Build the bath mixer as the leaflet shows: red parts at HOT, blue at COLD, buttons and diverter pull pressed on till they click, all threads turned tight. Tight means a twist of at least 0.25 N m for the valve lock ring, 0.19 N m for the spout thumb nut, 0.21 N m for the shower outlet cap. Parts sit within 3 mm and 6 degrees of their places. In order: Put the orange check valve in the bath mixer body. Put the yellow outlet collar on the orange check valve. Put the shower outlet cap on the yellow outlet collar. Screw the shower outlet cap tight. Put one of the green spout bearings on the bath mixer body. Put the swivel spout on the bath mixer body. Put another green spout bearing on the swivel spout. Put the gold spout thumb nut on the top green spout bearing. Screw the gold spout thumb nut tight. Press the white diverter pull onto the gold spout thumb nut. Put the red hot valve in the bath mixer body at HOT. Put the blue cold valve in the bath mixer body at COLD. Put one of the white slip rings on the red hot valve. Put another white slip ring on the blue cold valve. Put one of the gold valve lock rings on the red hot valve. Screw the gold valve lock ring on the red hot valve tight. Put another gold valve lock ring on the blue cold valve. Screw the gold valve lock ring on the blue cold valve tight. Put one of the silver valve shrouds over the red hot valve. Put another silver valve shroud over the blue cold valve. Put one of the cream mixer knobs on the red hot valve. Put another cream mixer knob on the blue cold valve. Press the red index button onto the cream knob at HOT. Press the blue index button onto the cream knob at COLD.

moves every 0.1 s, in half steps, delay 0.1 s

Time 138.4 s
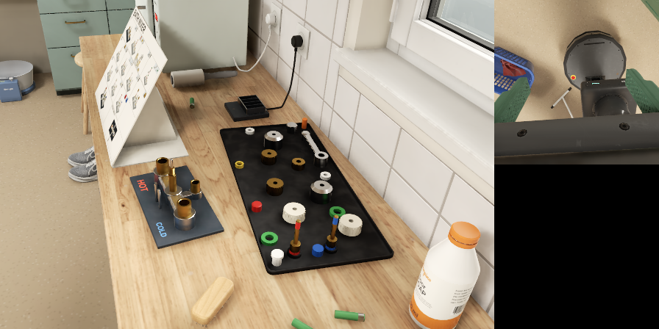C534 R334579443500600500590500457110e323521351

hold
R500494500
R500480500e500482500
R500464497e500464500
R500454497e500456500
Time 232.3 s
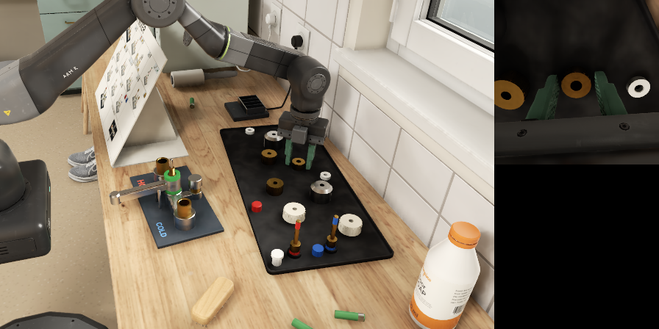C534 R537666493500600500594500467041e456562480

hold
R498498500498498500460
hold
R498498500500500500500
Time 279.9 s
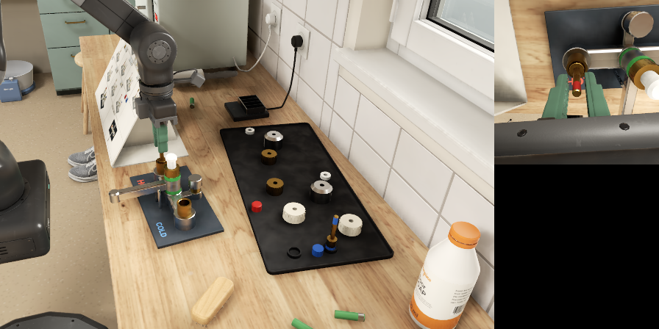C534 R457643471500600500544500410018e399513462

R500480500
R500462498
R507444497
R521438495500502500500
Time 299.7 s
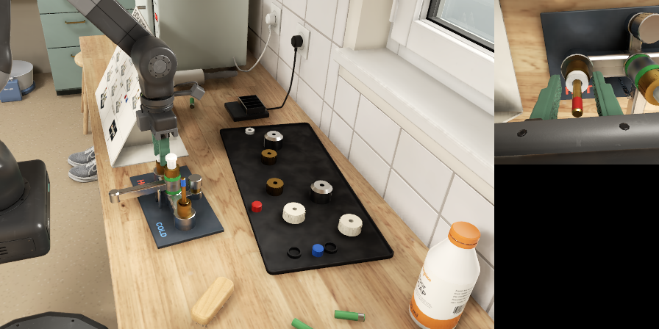C534 R457650472500600500544500410035e405515465

R504472501500498500500
R522464502500490500500
R552468506500480500500
R579482515500472500500
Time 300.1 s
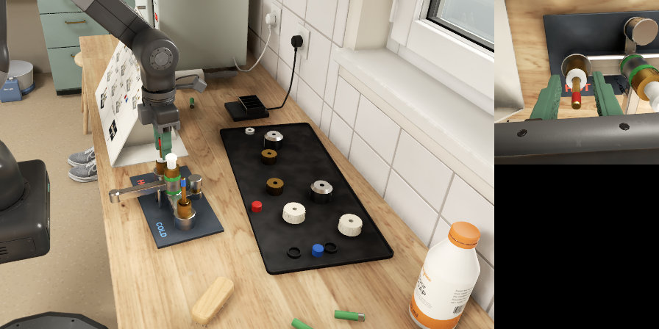C534 R459646472500600500546500411035e402514463

R593498523500464500500
R598510532500458500500
R595516540500456500500
R589518549500454500500
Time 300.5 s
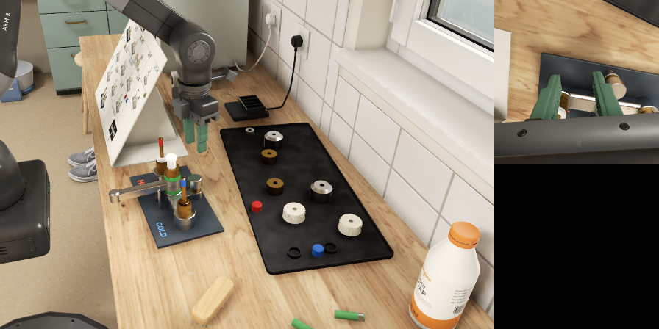C534 R478644477500600500568500427035e414519467

R583518560500452498500
R573518571500452498500
R562518581500452498500
R550518589500452498500
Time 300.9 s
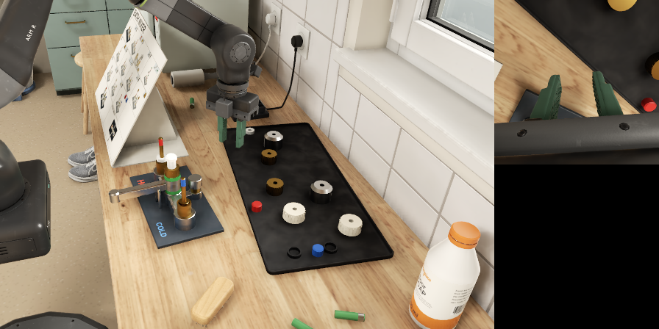C534 R497649490500600500589500455035e428530475

R539518596500452500500
R528518600502454500500
R518518602502456498500
R508514597500460498500
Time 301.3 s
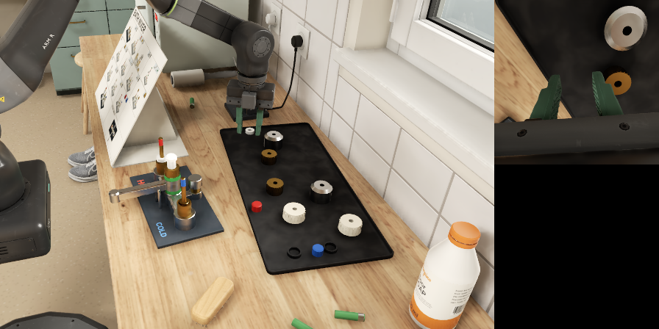C534 R506653511499600500599501490035e435540487

R500510587500466498500
R497508570502474500500
R496506550502482500500
R497504530502490500500
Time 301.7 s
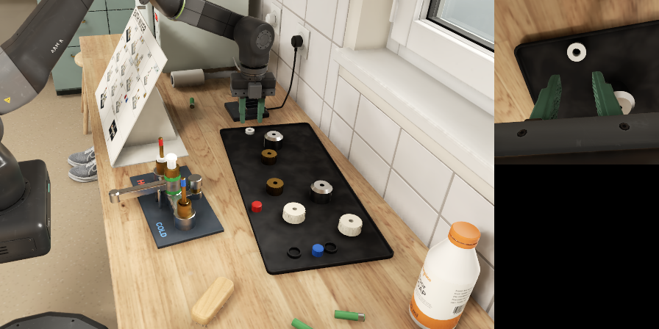C534 R507656531500600500598500518035e436549498

hold
hold
R499496496500500498500
R498498498
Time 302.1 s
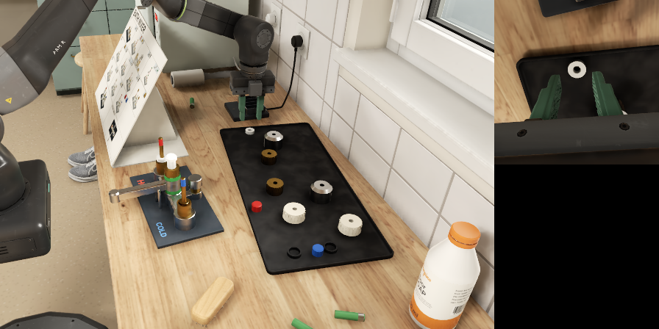C534 R507657534500600500598500520035e436549499

hold
R500508498
R500524498
R498536498
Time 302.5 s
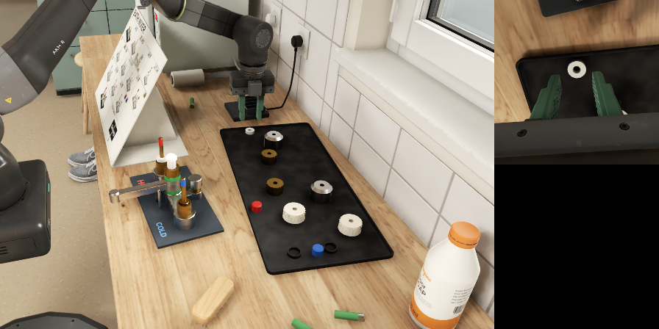C534 R507657534500600500598500521035e436549499

R498538498
R498532498
R498520498
R498510498
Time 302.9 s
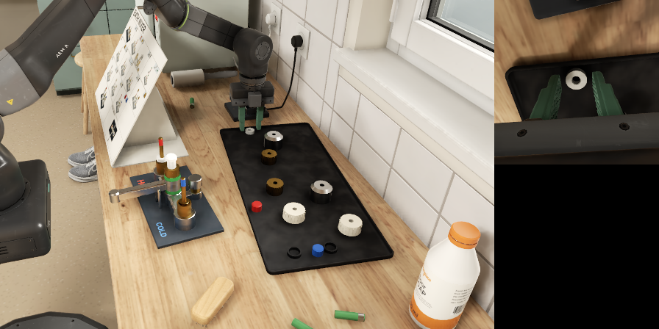C534 R507666534500600500598500521035e438554501

hold
hold
R498498498500500500465
hold
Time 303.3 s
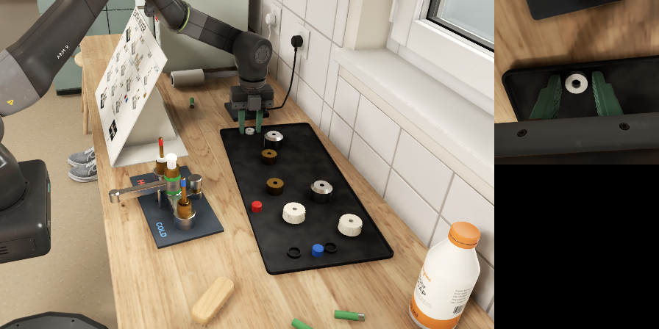C534 R507667534500600500598500521035e438554501

hold
hold
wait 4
R499498496
hold
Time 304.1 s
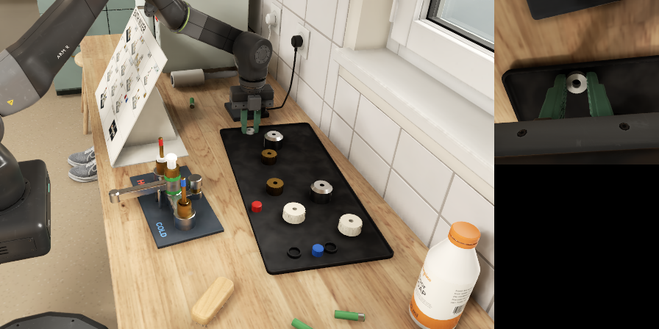C534 R507667534500600500598500521022e438554501

hold
hold
R498480498
R497462493500502500500
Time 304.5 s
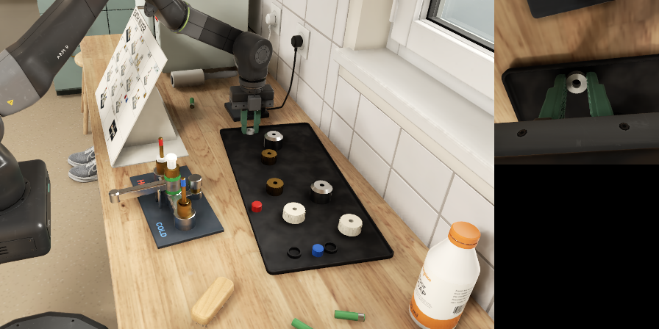C534 R507666533500600500598500521022e439554501

R490450474500512500500
R483446453500522500500
R475452429500534500500
R470462414500542500500
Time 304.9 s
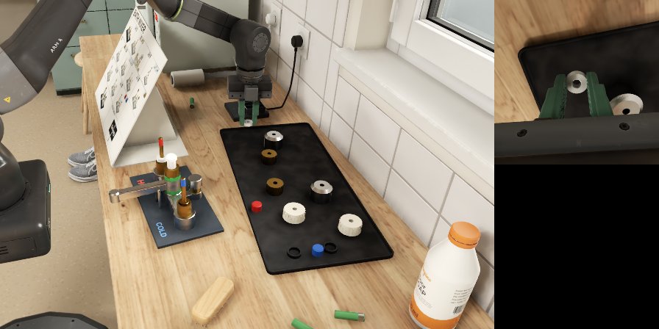C534 R505656527501600500600499509022e435546496

R467470407500546500500
R467472405500546502500
R467474405500548502500
R467476405500548500500
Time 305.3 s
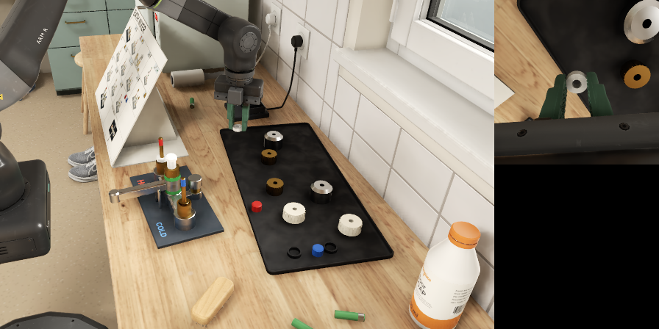C534 R497649504500600500595500469022e428532482

R465476405498546500500
R465474405498546502500
R467474405500548500500
R467476405500548500500
